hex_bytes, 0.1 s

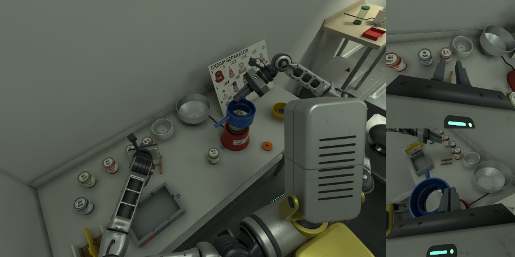R 148 576 617, -75 63 -21, -27 0 96, 3. L -241 694 476, -18 57 80, 98 0 21, 24. Base. Camera 873, -4 78 63, 100 6 0

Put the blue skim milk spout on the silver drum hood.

7C881680782E8037DFFFF800800800800800800C7F800800800
